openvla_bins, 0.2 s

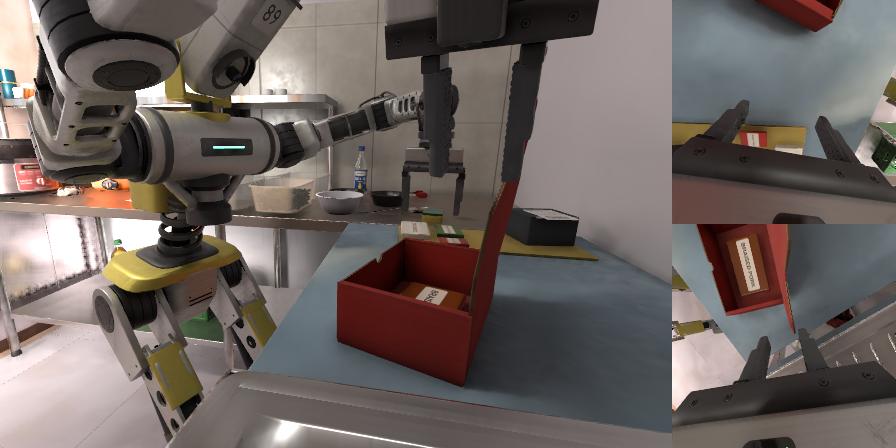R 101 -47 241, 12 89 45, 85 14 -51, 39. L 197 -35 686, -1 97 24, -93 -10 36, 91. Base. Camera 249, 1 -97 -24

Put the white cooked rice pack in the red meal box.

128 128 128 128 128 128 90 131 120 168 128 110 124 204 128 128 128
